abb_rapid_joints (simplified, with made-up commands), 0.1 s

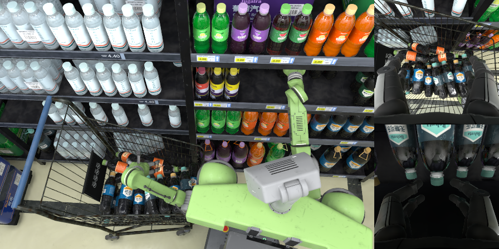R joints -19 16 66 38 -8 -37 -65, 801 13 1273, 98 18 -1, -18 98 1, 54, tips 18 -35 147, 18 35 147, -18 35 147, -18 -35 147. L joints 91 5 12 116 107 -160 102, 208 586 952, 53 16 -83, 20 -98 -6, 126, tips 18 74 147, 18 -74 147, -18 -74 147, -18 74 147. Torso joints 715. Base. Camera -257 151 2432, 44 17 -88, 27 -96 -5
T_ROB_R: MoveAbsJ [-19.2,16.1,66.4,37.9,-7.8,-36.8,-65.4], v10, fine, tool0;
T_ROB_R: g_MoveTo 54.4;
T_ROB_R: Set_thumb [18.1,-35.3,147.0];
T_ROB_R: Set_index [18.4,35.1,146.9];
T_ROB_R: Set_middle [-18.4,35.1,146.7];
T_ROB_R: Set_ring [-18.4,-34.9,146.7];
T_ROB_L: MoveAbsJ [91.0,4.7,12.3,115.6,106.7,-159.6,101.6], v10, fine, tool0;
T_ROB_L: g_MoveTo 126.1;
T_ROB_L: Set_thumb [18.4,74.0,146.6];
T_ROB_L: Set_index [18.4,-74.1,146.5];
T_ROB_L: Set_middle [-18.4,-74.1,146.5];
T_ROB_L: Set_ring [-18.4,74.1,146.5];
Set_torso [714.8];
Set_base [0.0,0.0,0.0];

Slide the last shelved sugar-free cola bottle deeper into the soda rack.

T_ROB_R: MoveAbsJ [-19.1,16.0,66.4,37.9,-7.7,-36.8,-65.4], v10, fine, tool0;
T_ROB_R: g_MoveTo 54.8;
T_ROB_R: Set_thumb [18.1,-36.1,146.5];
T_ROB_R: Set_index [18.4,35.0,146.9];
T_ROB_R: Set_middle [-18.4,34.9,146.8];
T_ROB_R: Set_ring [-18.4,-34.7,146.8];
Set_base [0.0,0.1,0.0];
